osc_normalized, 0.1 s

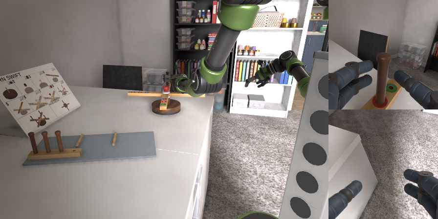R 482 -330 145, 68 -18 -71, -26 -97 0, 59, tips 0 -39 145, 12 37 146, -12 37 146. L 831 20 165, 100 1 -8, 1 -100 -1, 30, tips 0 24 145, 12 -23 146, -12 -23 147. Base. Camera -390 728 511, 81 -45 -37, -49 -87 -1

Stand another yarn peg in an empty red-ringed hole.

[0.000, 0.000, 0.000, 0.000, 0.000, 0.000, 0.05, 0.000, 0.000, 0.000, 0.000, 0.000, 0.000, 0.000, 0.000, 0.000, -0.074, 0.064, 0.062, 0.001, 0.003, 0.027, 0.50, 0.000, 0.000, 0.000, 0.000, 0.000, 0.000, 0.000, 0.000, 0.000, 0.000, 0.000, 0.000]
